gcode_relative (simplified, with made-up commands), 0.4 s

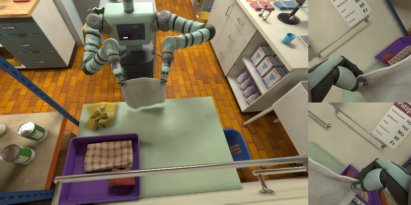R 549 -41 1116, 40 20 -89, 91 0 41, 0, tips 12 31 106, 19 43 106, 2 41 106. L 550 165 1115, 39 -21 -90, -92 0 -40, 0, tips 13 -34 104, 17 -44 105, 3 -42 103. Base. Camera 1023 79 1716, -50 5 -86, 8 100 1

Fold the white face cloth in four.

T2 G91 G1 X0.0 Y0.0 Z0.0 A0.0 B0.0 C0.0 S0.6
